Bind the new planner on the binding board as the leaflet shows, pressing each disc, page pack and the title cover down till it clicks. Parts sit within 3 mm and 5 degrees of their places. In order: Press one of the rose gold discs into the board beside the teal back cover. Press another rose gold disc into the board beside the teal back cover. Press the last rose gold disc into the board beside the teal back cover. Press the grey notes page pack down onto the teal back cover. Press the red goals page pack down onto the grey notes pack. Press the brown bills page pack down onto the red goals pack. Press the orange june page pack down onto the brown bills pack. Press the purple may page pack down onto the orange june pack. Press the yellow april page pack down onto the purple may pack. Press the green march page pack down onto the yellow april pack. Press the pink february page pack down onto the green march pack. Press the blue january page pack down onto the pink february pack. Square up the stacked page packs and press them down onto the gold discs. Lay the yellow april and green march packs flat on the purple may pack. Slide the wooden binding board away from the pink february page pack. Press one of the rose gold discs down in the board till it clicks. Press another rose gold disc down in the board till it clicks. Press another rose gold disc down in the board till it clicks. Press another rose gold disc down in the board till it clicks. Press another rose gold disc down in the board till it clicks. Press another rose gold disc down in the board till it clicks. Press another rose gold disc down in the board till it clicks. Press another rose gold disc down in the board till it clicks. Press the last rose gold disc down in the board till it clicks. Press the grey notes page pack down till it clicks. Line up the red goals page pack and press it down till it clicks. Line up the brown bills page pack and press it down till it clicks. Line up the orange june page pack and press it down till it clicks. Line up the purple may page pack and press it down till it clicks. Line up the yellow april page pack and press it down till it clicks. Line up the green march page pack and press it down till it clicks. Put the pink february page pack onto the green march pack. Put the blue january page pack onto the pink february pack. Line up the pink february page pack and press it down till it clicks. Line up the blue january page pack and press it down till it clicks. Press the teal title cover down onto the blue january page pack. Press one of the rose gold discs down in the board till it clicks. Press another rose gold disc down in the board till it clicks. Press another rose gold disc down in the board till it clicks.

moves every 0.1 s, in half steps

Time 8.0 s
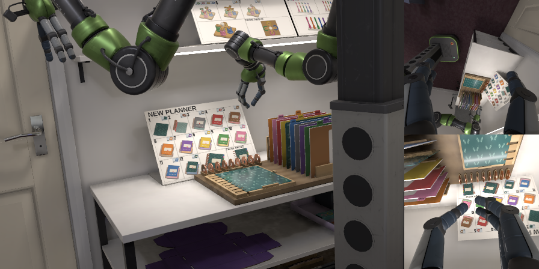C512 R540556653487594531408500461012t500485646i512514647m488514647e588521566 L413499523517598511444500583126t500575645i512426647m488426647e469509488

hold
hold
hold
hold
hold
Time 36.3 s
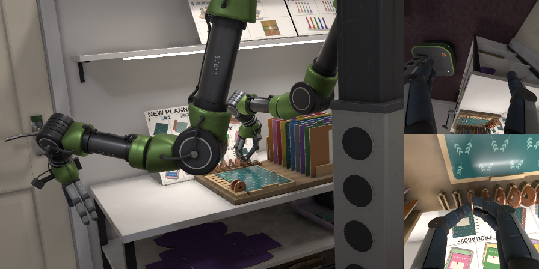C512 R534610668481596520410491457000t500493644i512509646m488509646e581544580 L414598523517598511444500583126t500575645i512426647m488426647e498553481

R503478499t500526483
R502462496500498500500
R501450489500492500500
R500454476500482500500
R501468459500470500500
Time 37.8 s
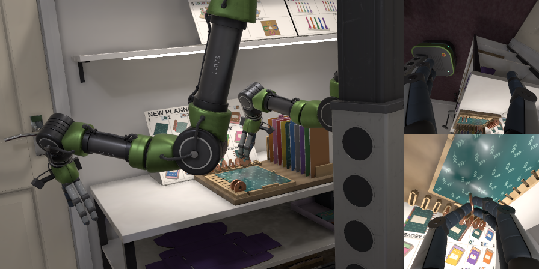C512 R532602640473596502461491408000t500493644i512509646m488509646e596554557 L414598523517598511444500583126t500575645i512426647m488426647e498553481

R498500437499452502500
R497498439500452500500
R497498439500452500500
R498498437500452500500
R498500437499452502500
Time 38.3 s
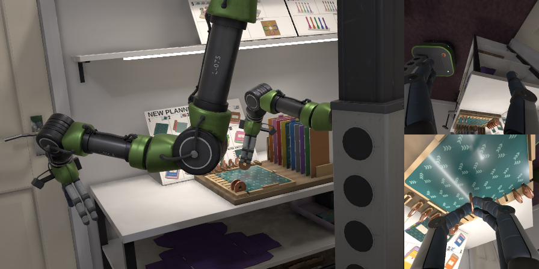C512 R532602627474596492496491401000t500493644i512509646m488509646e602556549 L414598523517598511444500583126t500575645i512426647m488426647e498553481

R498500437499452502500
R498500437497452501500
R496498437497452501500
R494502440499454502500
R491510447499460502500
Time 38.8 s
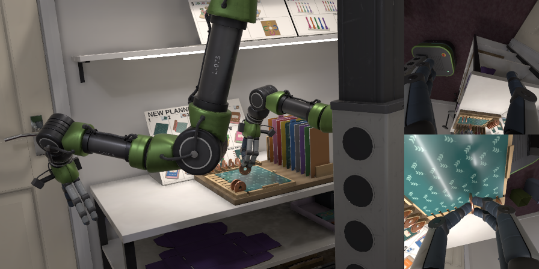C512 R530602613478596483531490405000t500493644i512509646m488509646e607556544 L414598523517598511444500583126t500575645i512426647m488426647e498553481

R491518458500472500500
R488524473500484500500
R489522486t500525485i500475487
hold
hold
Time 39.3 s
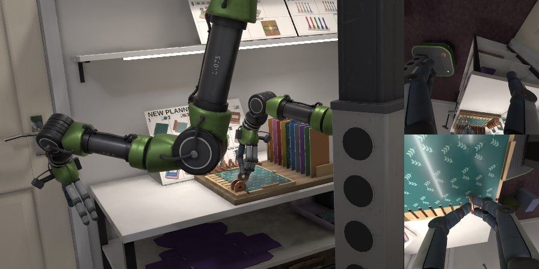C512 R528606607481596480543490410000t500493644i512509646m488509646e608556543 L414598523517598511444500583126t500575645i512426647m488426647e498553481

hold
R503500499
hold
R490500493
R470500484
R455500479
R455502477
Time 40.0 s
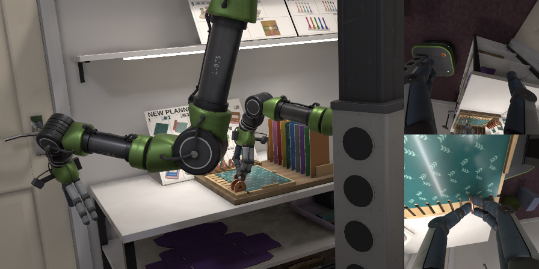C512 R524606606481596480543490410000t500493644i512509646m488509646e607556544 L414598523517598511444500583126t500575645i512426647m488426647e498553481

R466506482
R481512489
R492516494
R499518497
R503516499
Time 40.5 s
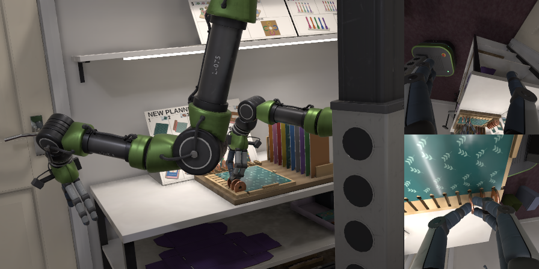C512 R519609603481596480543490410000t500493644i512509646m488509646e605556545 L414598523517598511444500583126t500575645i512426647m488426647e498553481

R503516499
R503516497i500475486m500475486
R503518497
R503520497
hold
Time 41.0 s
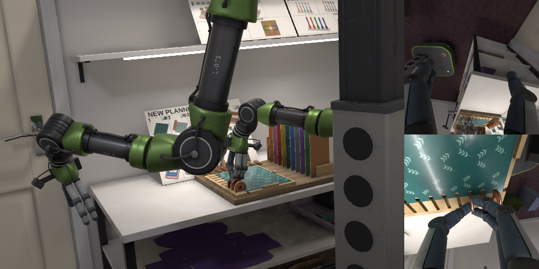C512 R519610603480596480543491410000t500493644i512508646m488508646e605556545 L414598522517598511444500583126t500575645i512426647m488426647e498553481

R503516497t500527482i500477488m500478488
R503508497
R503504499502500496500
R501502498504500491500
R499500497505500489500
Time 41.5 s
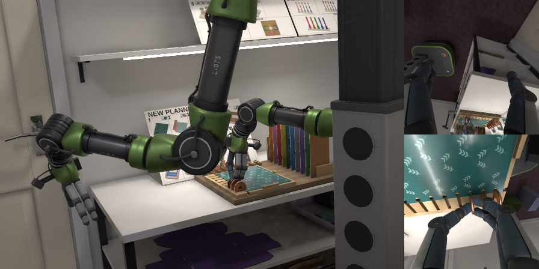C512 R519610603482596481543490410000t500494644i512509646m488509646e605556546 L414598523517598511444500583126t500575645i512426647m488426647e497553481

hold
hold
R503500499501500498500
hold
hold
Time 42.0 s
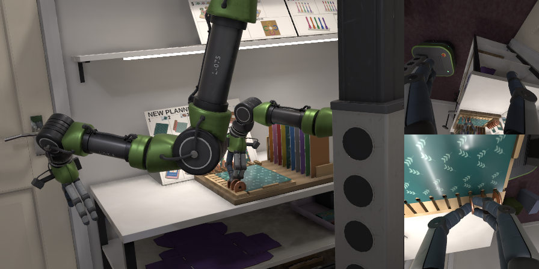C512 R519610603485597482542490410000t500493644i512509646m488509646e604556546 L414598523517598511444500583126t500575645i512426647m488426647e498553481

R504502500494500504500t500514493i500487495m500488495
R505502503488500508500t500501500i500499500m500499500
R505504504477500503500t500499500i500501500m500501500
R502506505468500494500t500498500i500503500m500503500
R502506505465500486500t500497499i500503499
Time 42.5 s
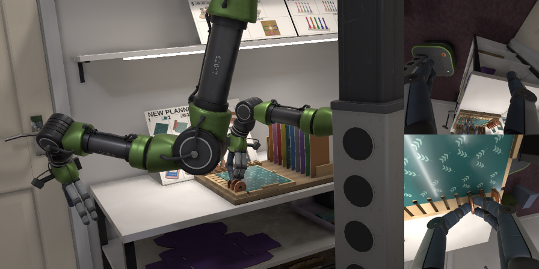C512 R519611604484595472542481412003t500491644i512511647m488511646e602556549 L414598522517598511444500583126t500575645i512426647m488426647e498553481

R506506507467500485500m500502500
R516502509476500489500i500502500
R525498512
R535492514498500499500
R542484515504500502500
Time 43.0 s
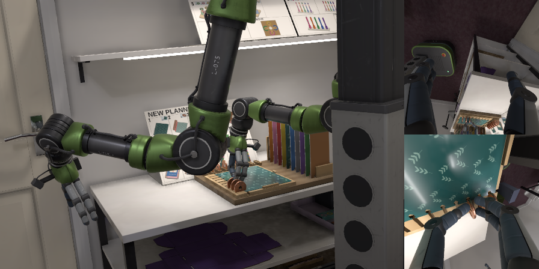C512 R522611605491590457540464416008t500489643i512513646m488514646e597555554 L414598523517598511444500583126t500575645i512426647m488426647e498553481

R537474515
R530464516504502502500t500498501
R522462523503510499500t500497501
R520466533503520497500t500497501i500501500
R513476543505532498500t500498501m500501500
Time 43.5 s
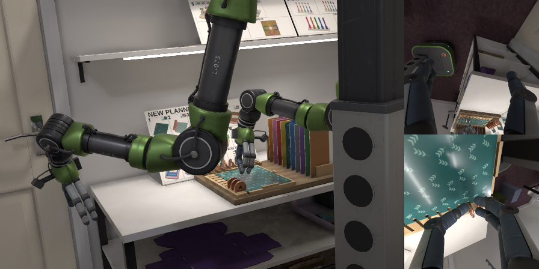C512 R528605610488591460536466413010t500486644i512513646m488514646e599555553 L414598523517598511444500583126t500575645i512426647m488426647e498553481

R507486552508540497500
R502494554508544497500t500499501
R501496555508546497500
R501498555508546497500
R502498554508546497500
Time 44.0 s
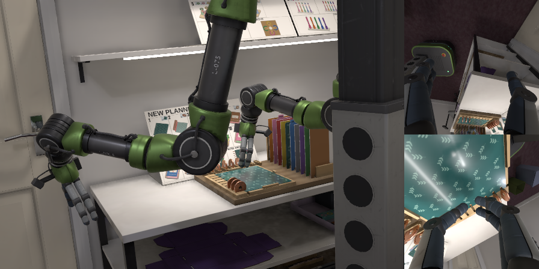C512 R529603622479593470506471405012t500485645i512514646m488514646e597555556 L414598523517598511444500583126t500575645i512426647m488426647e498553481

R502498554508546497500
R502496554508544497500
R502498554508544497500
R502498554509544495500
R499498555511546496500
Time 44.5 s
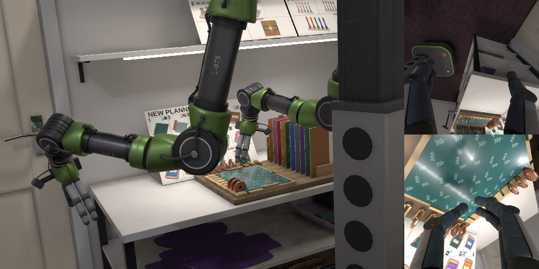C512 R529603634473595483474476406012t500485646i512514646m488514646e594553560 L414598523517598511444500583126t500575645i512426647m488426647e498553481

R499498555509546495500
R499496555508546497500
R502496554508546497500
R502498554508546497500
R500498553508546497500
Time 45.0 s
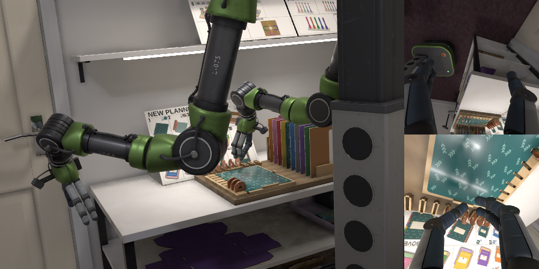C512 R528602646472596498443482420012t500485646i512514646m488514646e589551566 L414598523517598511444500583126t500575645i512426647m488426647e498553481

R499498555508546497500
R499496555508544497500
R500498553509544495500
R500498553509544495500
R499504550508542497500
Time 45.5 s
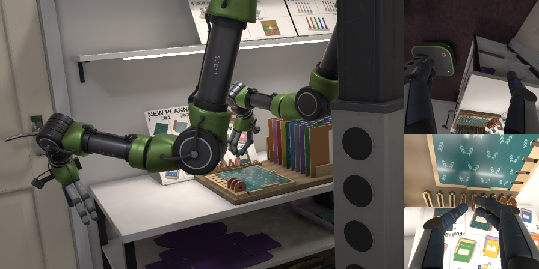C512 R528602658477596513419488442012t500485646i512514646m488514646e582547574 L414598523517598511444500583126t500575645i512426647m488426647e498553481

R500512544507538499500
R502528529505526498500
R502542514503514499500
R502540505
R502530501
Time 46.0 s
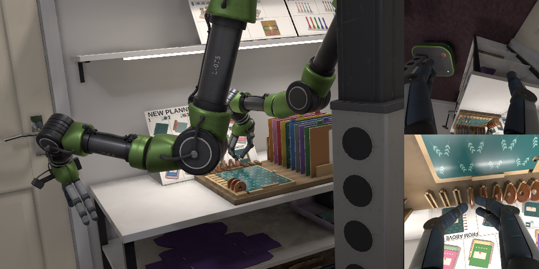C512 R528609664481596519410491457012t500485646i512514646m488514646e578543580 L414598523517598511444500583126t500575645i512426647m488426647e498553481

R502514501
hold
hold
hold
Rt500505500i500496500m500496500
hold
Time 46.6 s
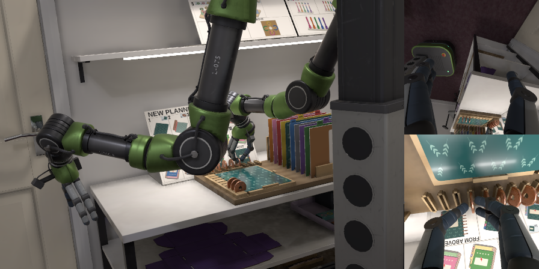C512 R528611665481596520410491457009t500487646i512513646m488513646e577543580 L414598523517598511444500583126t500575645i512426647m488426647e498553481

Rt500505500i500496500m500496500
Rt500505500i500496500m500495500
Rt500505500i500496500
Rt500501500i500499500m500499500
Rt500512494i500492496m500492496
Rt500522486i500483491m500483491
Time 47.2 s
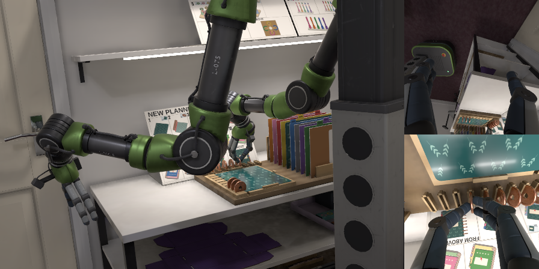C512 R528610665481596520410491457001t500491646i512510647m488510647e577543580 L414598523517598511444500583126t500575645i512426647m488426647e498553481

R501500498t500529480i500477487m500477487
Rt500527482
R503492499i500477488m500477488
R503478499
R502462496500498500500
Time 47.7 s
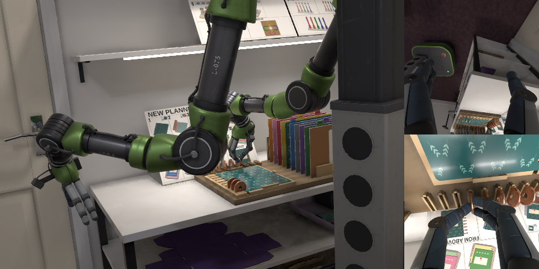C512 R528610665481596520410491457000t500493644i512509646m488509646e578543580 L414598523517598511444500583126t500575645i512426647m488426647e498553481

R502450490500492500500
R503454479500482500500
R505468465500470500500
R504486453500460500500
R504496449500454500500
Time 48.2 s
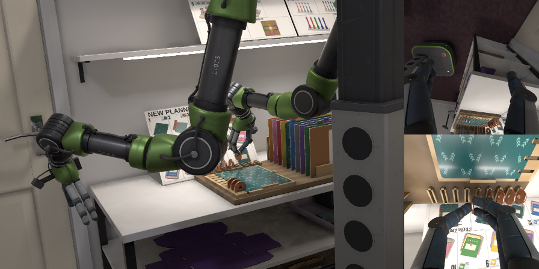C512 R528602660478596516417491444000t500493644i512509646m488509646e582547574 L414598523517598511444500583126t500575645i512426647m488426647e498553481

R503498446500452500500
R503498446499452502500
R503498446499452502500
R502498448499452502500
R502498448500452500500
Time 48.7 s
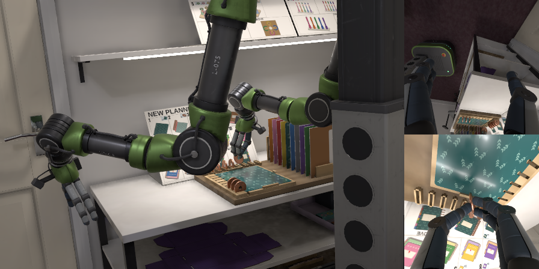C512 R528602648474596507442490419000t500493644i512509646m488509646e589552565 L414598523517598511444500583126t500575645i512426647m488426647e498553481

R502498448500452500500
R503500446500452500500
R503500446499452502500t500526484m500477487
R503498446499452502500
R503498446499452502500
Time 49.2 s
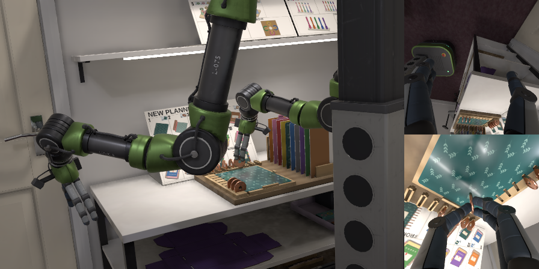C512 R528602637473596498474490404000t500493644i512509646m488509646e596554557 L414598523517598511444500583126t500575645i512426647m488426647e498553481

R503498446500452500500
R502500448500452500500
R502500448499452502500
R503500446499452502500
R501498445499452502500
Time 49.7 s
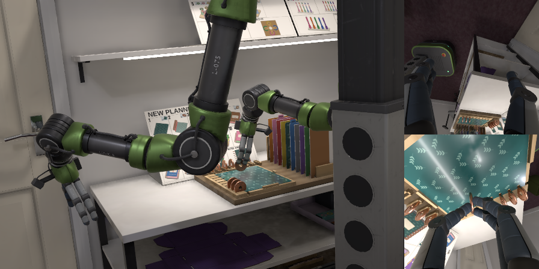C512 R528602625475596488510490401000t500493644i512509646m488509646e601555551 L414598523517598511444500583126t500575645i512426647m488426647e498553481

R501498445500452500500
R498502451499454502500
R497510454497460501500
R493518464497470501500
R489524475
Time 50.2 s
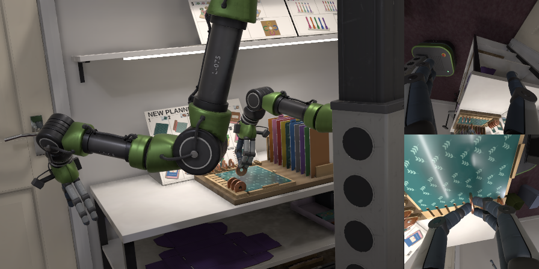C512 R527603615480596480540489409000t500493644i512509646m488509646e604556547 L414598523517598511444500583126t500575645i512426647m488426647e498553481

R489522486
hold
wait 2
Rt500525485i500476487
hold
R491500496502498501500
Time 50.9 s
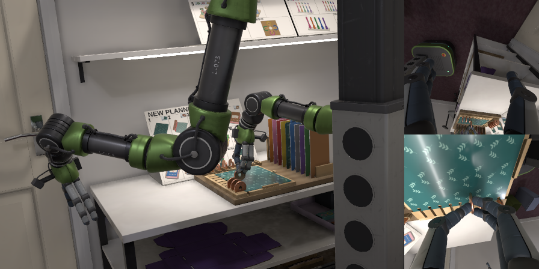C512 R525606613481596479543489410000t500493644i512509646m488509646e604556547 L414598523517598511444500583126t500575645i512426647m488426647e498553481

R468500488504498502500
R454502481504496502500
R453504478504498502500
R466508482
R481512489
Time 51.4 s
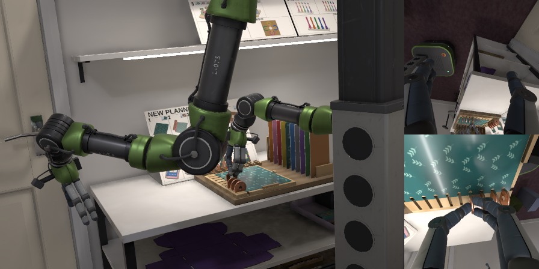C512 R517607610480596481544491411000t500493644i512509646m488509646e602556548 L414598523517598511444500583126t500575645i512426647m488426647e498553481

R492516494
R499518497
R503518499
R503524499
R503528499
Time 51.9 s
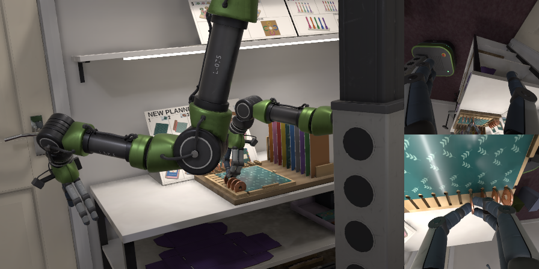C512 R516608609479596482544492411000t500494644i512509645m488509645e601555549 L414598522517598511444500583126t500575645i512426647m488426647e498553481

R503534497t500526483i500478489m500478489
R503518499
hold
R503514497
R503508499
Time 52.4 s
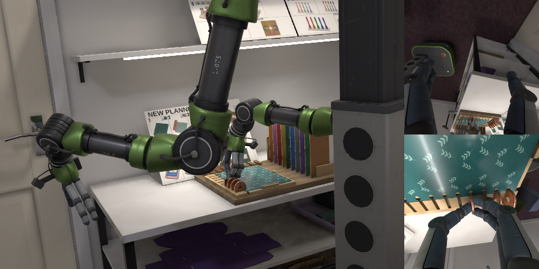C512 R516611609480596481544492411000t500494644i512509646m488509645e601555549 L414598522517598511444500583126t500575645i512426647m488426647e497553481

R503504499502500496500
R501500498505500489500
R499500497506500487500
hold
R503500499
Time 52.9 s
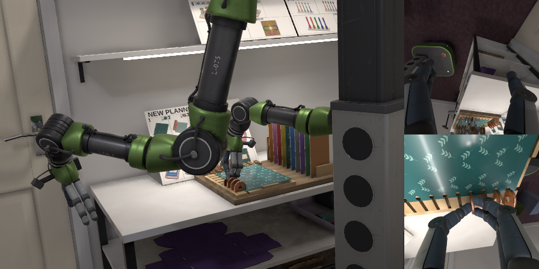C512 R516610609485597483544491411000t500494644i512509646m488509645e600555550 L414598523517598511444500583126t500575645i512426647m488426647e497553481

hold
hold
hold
R504500502494500504500t500521487i500481491m500481491
R505500503488500508500t500509496i500493497m500493497
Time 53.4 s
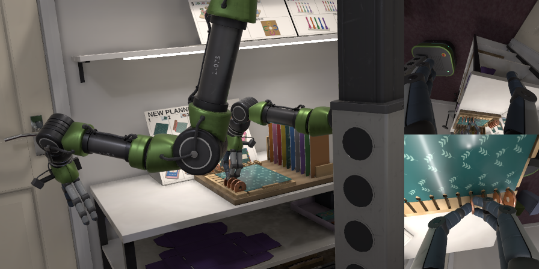C512 R516610609485597482544491411000t500494644i512509646m488509645e600555550 L414598523517598511444500583126t500575645i512426647m488426647e498553481

R504502506477500503500t500499500i500501500m500501500
R502504505470500493500t500498500i500502500m500502500
R503506508465500486500t500497500i500503500m500503500
R506506507467500485500
R516502509476500489500
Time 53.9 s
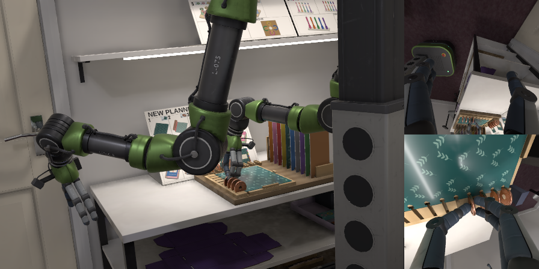C512 R516611610489592463543470414006t500490644i512513646m488514646e594554557 L414598523517598511444500583126t500575645i512426647m488426647e498553481

R524498511487500494500
R535492514496500498500
R541484517504500502500i500499500m500499499
R539474516
R533466515504502502500t500498500i500499500m500499500
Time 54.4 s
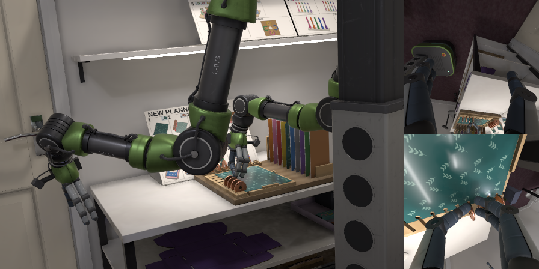C512 R523609613490591459542466416006t500490644i512513646m488513645e595554558 L414598523517598511444500583126t500575645i512426647m488426647e498553481

R524462520503512499500t500497501i500501500m500500501
R518464528503522499500t500496501m500501501
R509474537505532498500
R502486543505540498500
R499494546508544497500
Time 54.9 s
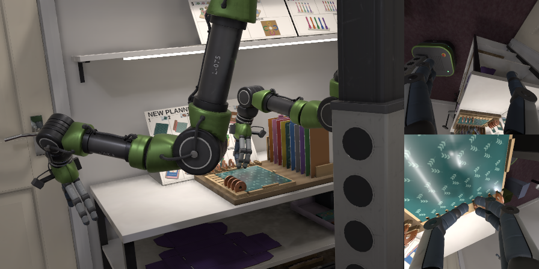C512 R526603619484592464527469409011t500486645i512514646m488514646e595554558 L414598523517598511444500583126t500575645i512426647m488426647e498553481

R497498545508546497500
R496498547508546497500t500499500
R497498545508546497500
R497498545508546497500
R497498545508546497500
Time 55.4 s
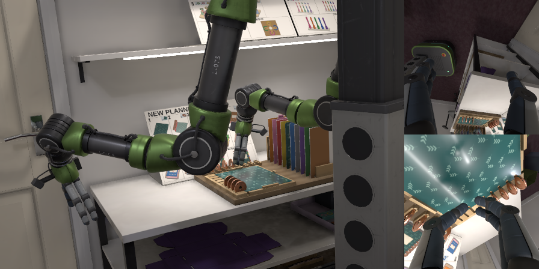C512 R525603630476594475494473404012t500485645i512514646m488514646e593553561 L414598523517598511444500583126t500575645i512426647m488426647e498553481

R496498547508546497500
R497498545508546497500
R497498545508546497500
R497496545508546497500
R497496545509546495500
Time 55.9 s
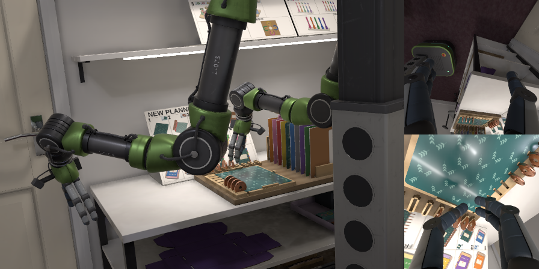C512 R524603640472595490461479410012t500485645i512514646m488514646e589552565 L414598523517598511444500583126t500575645i512426647m488426647e498553481

R497498545509544495500
R495498544508544497500
R495498544508546497500
R495498544508546497500
R494496546508546497500
